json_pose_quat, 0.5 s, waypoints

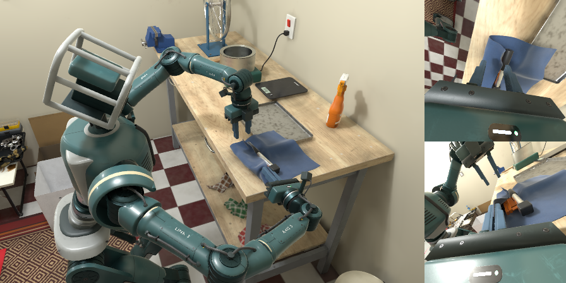R 497 -179 942, -10 99 0, 96 10 -26, 2. L 487 -3 981, 7 0 -100, 98 17 7, 40. Base. Camera 78 -832 1647, 27 75 -61, 94 -34 -1
{"right": {"position": [0.497, -0.179, 0.942], "rotation": [0.582, -0.538, -0.459, -0.403], "gripper": 0.002}, "left": {"position": [0.487, -0.003, 0.981], "rotation": [0.026, 0.643, 0.765, 0.022], "gripper": 0.040}, "base": [0.000, 0.000, 0.000]}

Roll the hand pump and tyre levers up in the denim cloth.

{"right": {"gripper": 0.004}, "left": {"position": [0.499, 0.012, 0.944], "rotation": [0.051, 0.642, 0.764, 0.043]}}
